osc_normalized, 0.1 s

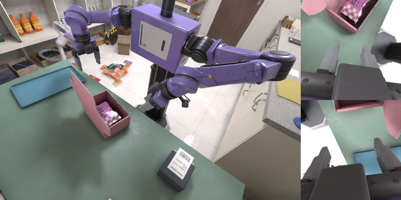R 424 -176 1049, 0 6 -100, 99 -13 0, 88. L 443 199 1065, 14 -52 -84, -96 -27 0, 44. Base. Camera 761 385 1502, -59 -31 -74, -59 80 14

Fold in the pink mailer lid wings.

[0.000, 0.000, 0.000, 0.000, 0.000, 0.000, -0.87, 0.000, 0.000, 0.000, 0.000, 0.000, 0.000, 0.06, 0.000, 0.000, -0.023]
